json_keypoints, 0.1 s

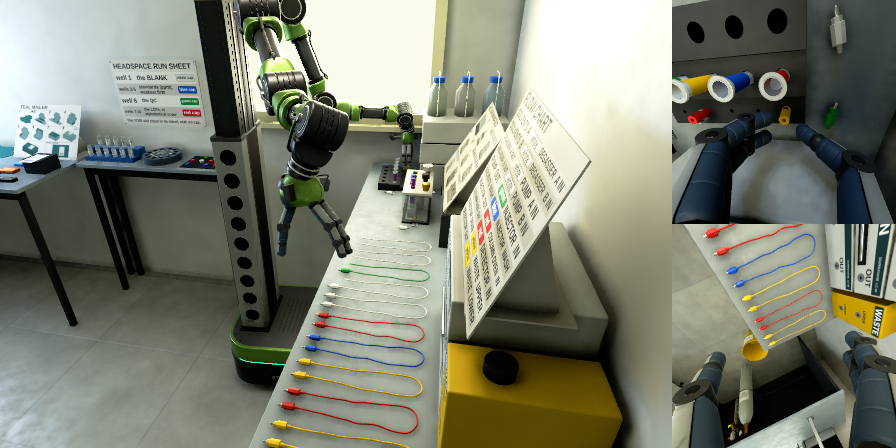R 341 -879 322, 17 -27 -95, 91 -33 26, 126, tips 0 -75 146, 12 74 147, -12 74 147. L 555 338 64, 7 -14 -99, 22 97 -12, 25, tips 0 22 145, 12 -20 146, -12 -20 147. Base. Camera 499 -1583 757, -13 87 -47, 99 13 -3
{"right": {"points": [320.9, -846.2, 436.1, 274.9, -854.4, 303.6, 407.6, -902.7, 341.0], "thumb": [0.0, -74.8, 145.6], "index": [11.5, 73.6, 146.7], "middle": [-11.5, 73.6, 146.7]}, "left": {"points": [546.4, 354.6, 182.9, 559.9, 359.4, 61.7, 549.9, 315.9, 67.2], "thumb": [0.0, 21.8, 145.3], "index": [11.5, -20.1, 146.4], "middle": [-11.5, -20.5, 146.8]}, "base": [0.0, 0.0, 0.000]}

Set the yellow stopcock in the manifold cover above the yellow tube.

{"right": {"points": [321.3, -846.2, 435.8, 275.2, -854.5, 303.4, 407.9, -902.7, 340.8]}, "left": {"points": [547.7, 354.5, 163.7, 561.2, 359.5, 42.5, 550.9, 315.9, 48.0], "thumb": [0.0, 22.5, 145.3], "index": [11.5, -21.0, 147.2], "middle": [-11.5, -20.8, 146.8]}, "base": [0.0, -0.1, 0.000]}
